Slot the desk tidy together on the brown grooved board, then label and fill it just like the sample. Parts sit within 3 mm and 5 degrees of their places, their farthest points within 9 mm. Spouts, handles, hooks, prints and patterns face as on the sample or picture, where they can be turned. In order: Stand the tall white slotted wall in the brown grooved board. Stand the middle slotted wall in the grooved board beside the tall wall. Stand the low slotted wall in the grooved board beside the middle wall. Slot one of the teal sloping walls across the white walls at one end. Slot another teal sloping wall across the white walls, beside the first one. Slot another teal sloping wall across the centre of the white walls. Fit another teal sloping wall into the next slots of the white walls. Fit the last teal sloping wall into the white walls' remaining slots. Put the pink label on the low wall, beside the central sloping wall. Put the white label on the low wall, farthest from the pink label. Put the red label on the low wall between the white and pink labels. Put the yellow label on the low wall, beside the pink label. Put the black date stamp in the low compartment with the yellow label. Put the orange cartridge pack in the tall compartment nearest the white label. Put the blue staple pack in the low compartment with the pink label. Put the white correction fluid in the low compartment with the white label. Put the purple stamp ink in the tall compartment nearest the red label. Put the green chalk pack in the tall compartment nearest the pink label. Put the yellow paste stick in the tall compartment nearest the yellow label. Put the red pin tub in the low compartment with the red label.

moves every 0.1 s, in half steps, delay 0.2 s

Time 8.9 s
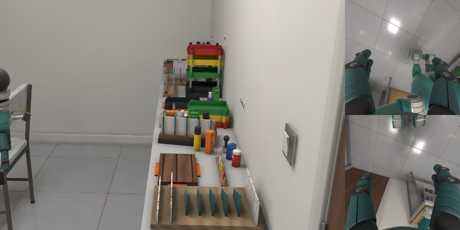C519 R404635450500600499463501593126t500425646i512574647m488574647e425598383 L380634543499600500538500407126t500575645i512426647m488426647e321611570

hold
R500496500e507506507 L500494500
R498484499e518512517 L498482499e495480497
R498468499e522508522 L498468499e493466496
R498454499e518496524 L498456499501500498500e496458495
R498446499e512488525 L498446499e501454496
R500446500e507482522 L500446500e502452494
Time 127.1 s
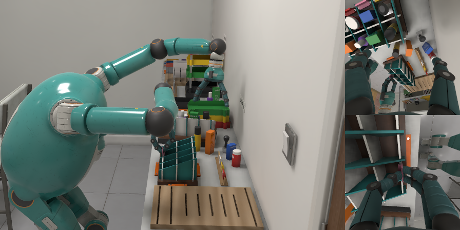C519 R496670643500600499400500502000t500492645i512506646m488507646e495614569 L548636697491598485586500449126t500575645i512426647m488426646e490589743

R500512500
R500510500
R500500500
hold
hold
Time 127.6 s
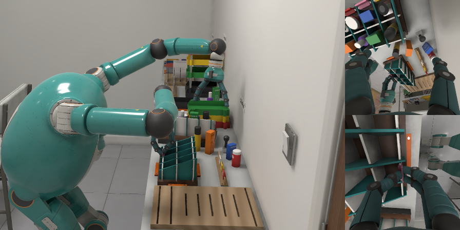C519 R496672643500600499400500502000t500492645i512506646m488507646e495616569 L548636697491598485586500449126t500575645i512426647m488426646e490589743

hold
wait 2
Rt500519489i500484492m500486493
Rt500508496i500493497m500494497
Rt500499500i500501500m500501500
R500502500t500498500i500502500m500502500
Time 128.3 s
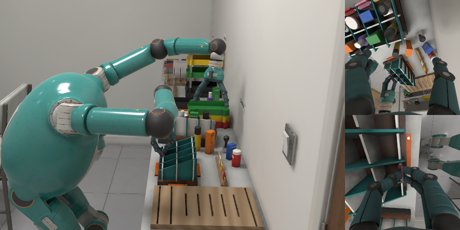C519 R496671643500600499400500502000t500492645i512506646m488507646e495616569 L548636697491598485586500449126t500575645i512426647m488426646e490589743

Rt500497500i500503500m500503500
Rt500496500i500504500m500504500
Rt500494500i500506500m500506500
hold
hold
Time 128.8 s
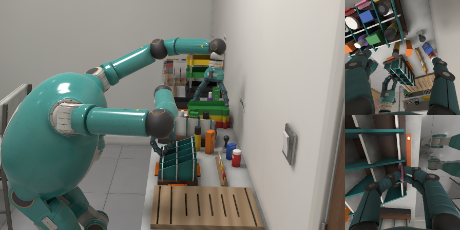C519 R496672643500600499400500502007t500487645i512511646m488511646e495616569 L548636697491598485586500449126t500575645i512426647m488426646e490589743

hold
Ri500501500
hold
R500498500
R500488500
R503476499t500501500
R522460500t500502499i500498499m500499499
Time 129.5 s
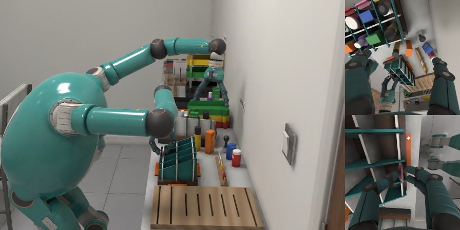C519 R496671643500600499400500502014t500484645i512515646m488515646e495615569 L548636697491598485586500449126t500575645i512426647m488426646e490589743

R543446500t500501500i500499500m500500501
R569450501t500501500i500498500m500499500
R593460502t500504499i500496499m500497499
R604478503t500499500i500501500m500500501
R609492503t500499501m500501501e509494533
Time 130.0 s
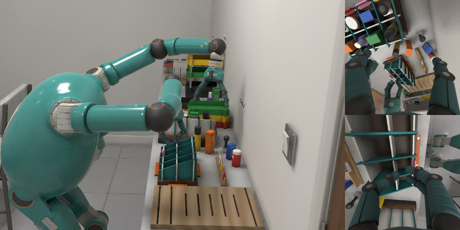C519 R511659643499600499400499502011t500486645i512513646m488514646e496611571 L548636697491598485586500449126t500575645i512426647m488426646e490589743

R610500501
R610502501
R610514501499498497500
R605526501
R584540501
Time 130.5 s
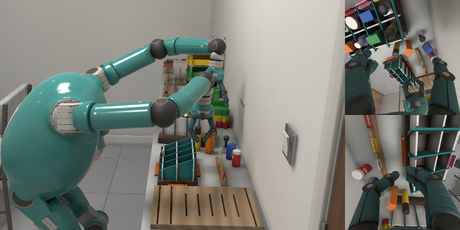C519 R540658643499600500400499501013t500485646i512514646m488514647e499611583 L548636697491598485586500449126t500575645i512426647m488426646e490588743

R558552500
R531550501
R512540501
R503522502
R500510500
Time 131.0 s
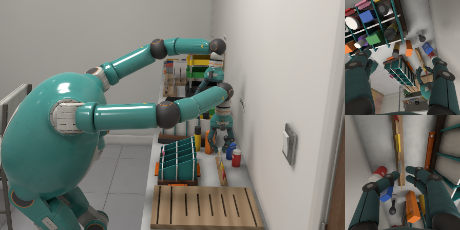C519 R554669643500600499400500501013t500485646i512515646m488515647e501617592 L548636697491598485586500449126t500575645i512426647m488426646e490588743

hold
R500500500
hold
R500508500
R502520501
R502526501e500506500
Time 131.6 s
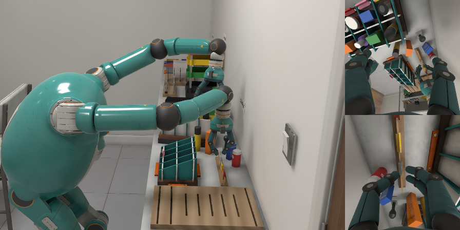C519 R554671644500600499400500501013t500485646i512515646m488515647e501619592 L548636697491598485586500449126t500575645i512426647m488426646e490588743

R502526501
R501516498
R500506500502498501500
hold
R500500500500500500500t500503500i500498501m500497500
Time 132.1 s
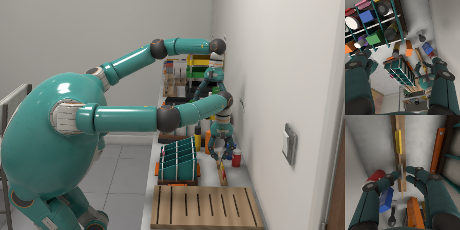C519 R555677644500600500400500500013t500485646i512515646m488515647e501620592 L548636697491598485586500449126t500575645i512426647m488426646e490589743

Rt500505500i500496501m500494500
Rt500505500i500495500
Rt500506500i500494500m500494500
Rt500505500i500494500m500494500
Rt500505500i500494500
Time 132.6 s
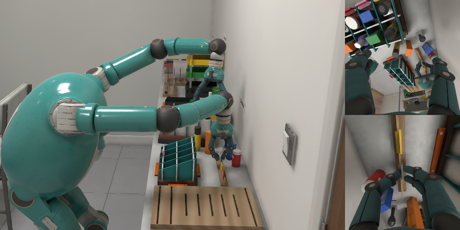C519 R555677644500600500400500500003t500490646i512510647m488509647e501620592 L548636697491598485586500449126t500575645i512426647m488426646e490589743

Rt500504498i500497498m500496498
Rt500513493i500491495m500490494
Rt500521487i500485491m500483490
Rt500523486i500482491m500481490
hold
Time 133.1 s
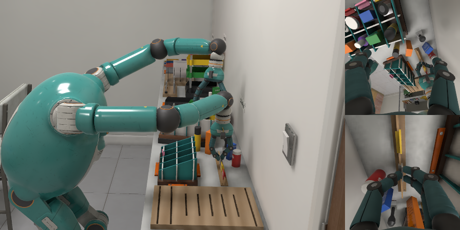C519 R555676644500600500400500500000t500492645i512508646m488507647e501620592 L548636697491598485586500449126t500575645i512426647m488426646e490589743

R500490500
R498476499
R487456494
R473442487
R455430477
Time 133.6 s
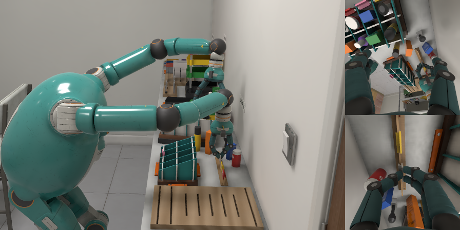C519 R554673643500600500400500500000t500493645i512507646m488507646e501619592 L548636697491598485586500449126t500575645i512426647m488426646e490589743

R438426470
R425430464e478460425
R417442461
R409460456
R403480454
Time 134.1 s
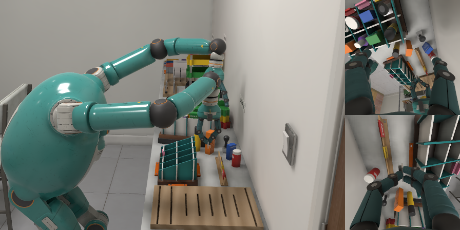C519 R539655636501600500400501500000t500493645i512507646m488507646e497610577 L548636697491598485586500449126t500575645i512426647m488426646e490589743

R400494452e463490422
R400502452
R403516454
R409534456
R425550464
